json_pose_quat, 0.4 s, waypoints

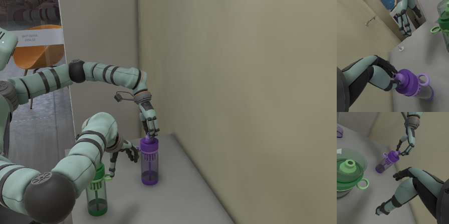R 449 -149 1006, 0 0 -100, 78 63 0, 81, tips 13 -10 103, 18 89 104, 4 90 105. L 576 20 1010, 2 -8 -100, -28 96 -8, 16, tips 11 -25 104, 18 -54 105, 3 -53 104. Base. Camera 302 -1028 1606, 28 86 -43, 95 -31 1
{"right": {"position": [0.449, -0.149, 1.006], "rotation": [0.000, -0.430, -0.903, -0.003], "gripper": 0.081, "thumb": [0.013, -0.010, 0.103], "index": [0.018, 0.089, 0.104], "middle": [0.004, 0.090, 0.105]}, "left": {"position": [0.576, 0.020, 1.010], "rotation": [0.005, -0.142, 0.989, -0.039], "gripper": 0.016, "thumb": [0.011, -0.025, 0.104], "index": [0.018, -0.054, 0.105], "middle": [0.003, -0.053, 0.104]}, "base": [0.000, 0.000, 0.000]}

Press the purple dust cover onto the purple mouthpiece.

{"right": {"thumb": [0.013, -0.011, 0.103], "middle": [0.004, 0.089, 0.105]}, "left": {"position": [0.573, 0.022, 1.028], "gripper": 0.067, "thumb": [0.013, 0.002, 0.104], "index": [0.018, -0.081, 0.105], "middle": [0.003, -0.080, 0.105]}}
